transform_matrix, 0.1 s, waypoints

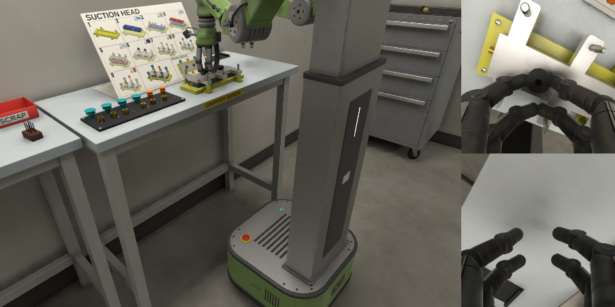R 444 -223 954, 0 0 -100, -64 77 0, 33, tips 19 -24 147, 18 25 147, -18 24 147, -18 -24 147. L 356 90 923, 0 0 -100, 41 -91 0, 20, tips 19 18 146, 18 -18 146, -18 -6 142, -18 6 142. Base. Camera -509 877 1258, 60 -62 -51, -72 -69 -2
right matrix: -0.766 -0.643 0.002 0.444 -0.643 0.766 0.001 -0.223 -0.002 -0.001 -1.000 0.954; gripper: 0.033; thumb: 0.019 -0.024 0.147; index: 0.018 0.025 0.147; middle: -0.018 0.024 0.147; ring: -0.018 -0.024 0.147
left matrix: 0.913 0.407 0.001 0.356 0.407 -0.913 0.003 0.090 0.002 -0.003 -1.000 0.923; gripper: 0.020; thumb: 0.019 0.018 0.146; index: 0.018 -0.018 0.146; middle: -0.018 -0.006 0.142; ring: -0.018 0.006 0.142
base: 0.000 0.000 0.000

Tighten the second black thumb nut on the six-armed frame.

right matrix: -0.766 -0.643 0.003 0.444 -0.643 0.766 -0.001 -0.222 -0.001 -0.002 -1.000 0.955; gripper: 0.034
left matrix: 0.950 -0.314 0.000 0.355 -0.314 -0.950 0.001 0.103 0.000 -0.001 -1.000 0.923; gripper: 0.006; thumb: 0.019 0.001 0.139; index: 0.018 0.007 0.135; middle: -0.018 0.004 0.136; ring: -0.018 -0.005 0.137
base: 0.000 -0.001 0.000
